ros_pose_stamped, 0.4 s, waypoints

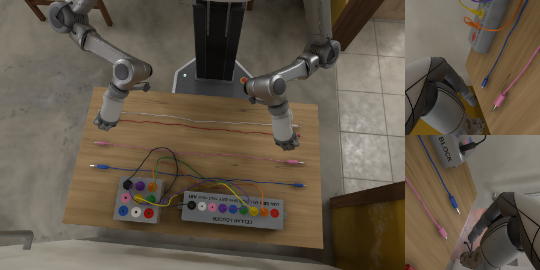R 529 -368 112, 2 -62 -79, 100 0 2, 9, tips 16 33 135, 17 69 135, 6 47 80, -11 43 71. L 536 301 105, 2 61 -80, -100 0 -2, 11, tips 15 -31 134, 17 -70 136, 7 -47 80, -11 -44 71. Base. Camera 851 27 1045, -31 -4 -95, -10 99 -1
right_pose: {position: {x: 0.5286, y: -0.3677, z: 0.1119}, orientation: {x: 0.671, y: 0.666, z: -0.224, w: 0.239}}
right_gripper: {position: 0.0089}
right_thumb: {thumb_x: 0.0156, thumb_y: 0.0330, thumb_z: 0.1345}
right_index: {index_x: 0.0167, index_y: 0.0690, index_z: 0.1351}
right_middle: {middle_x: 0.0064, middle_y: 0.0472, middle_z: 0.0799}
right_ring: {ring_x: -0.0106, ring_y: 0.0433, ring_z: 0.0711}
left_pose: {position: {x: 0.5365, y: 0.3010, z: 0.1050}, orientation: {x: -0.674, y: 0.667, z: 0.218, w: 0.233}}
left_gripper: {position: 0.0113}
left_thumb: {thumb_x: 0.0154, thumb_y: -0.0312, thumb_z: 0.1340}
left_index: {index_x: 0.0167, index_y: -0.0704, index_z: 0.1359}
left_middle: {middle_x: 0.0069, middle_y: -0.0471, middle_z: 0.0801}
left_ring: {ring_x: -0.0107, ring_y: -0.0436, ring_z: 0.0713}
base: {forward: 0.0000, left: 0.0000, turn_left: 0.000}

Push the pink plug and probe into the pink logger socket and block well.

right_pose: {position: {x: 0.4816, y: -0.3950, z: 0.0536}, orientation: {x: 0.635, y: 0.652, z: -0.291, w: 0.296}}
right_gripper: {position: 0.0097}
right_thumb: {thumb_x: 0.0153, thumb_y: 0.0322, thumb_z: 0.1346}
right_index: {index_x: 0.0161, index_y: 0.0691, index_z: 0.1352}
right_middle: {middle_x: 0.0062, middle_y: 0.0472, middle_z: 0.0801}
right_ring: {ring_x: -0.0106, ring_y: 0.0433, ring_z: 0.0712}
left_pose: {position: {x: 0.4838, y: 0.3227, z: 0.0548}, orientation: {x: -0.635, y: 0.652, z: 0.290, w: 0.296}}
left_thumb: {thumb_x: 0.0157, thumb_y: -0.0307, thumb_z: 0.1347}
left_index: {index_x: 0.0166, index_y: -0.0704, index_z: 0.1359}
left_middle: {middle_x: 0.0069, middle_y: -0.0472, middle_z: 0.0800}
left_ring: {ring_x: -0.0107, ring_y: -0.0436, ring_z: 0.0714}
base: {forward: -0.0001, left: 0.0000, turn_left: 0.000}
